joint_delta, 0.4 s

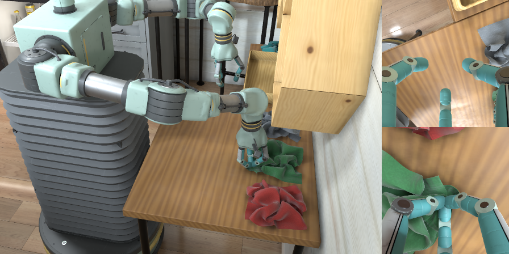R joints 89 14 -110 63 -109 80 41, 630 -103 13, 10 0 -100, -96 26 -10, 0, tips 0 -7 142, 5 2 141, -5 2 141. L joints 80 41 -72 109 -144 126 31, 501 199 135, 11 0 -99, 98 17 11, 54, tips 0 35 147, 31 -18 147, -31 -17 147. Torso joints 265. Base. Camera 618 -999 846, -16 77 -62, 98 20 0

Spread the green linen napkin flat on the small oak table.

R499499501494510509487504t500513493i484491489m516492489 L500500500500500500500501t500500500i501500500m499500500 B500500500
